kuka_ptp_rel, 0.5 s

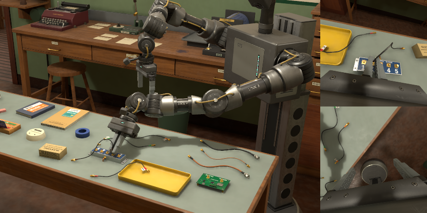R joints 116 11 -110 81 -79 27 158, 576 -123 152, 0 0 -100, 0 -100 0, 110. L joints 67 -9 -44 33 20 -71 48, 833 141 40, 63 39 -68, 54 -84 1, 8. Torso joints 613. Camera 1331 1505 849, -42 -82 -40, -89 45 2

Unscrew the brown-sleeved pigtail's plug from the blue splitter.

L: GRIP(0.3)
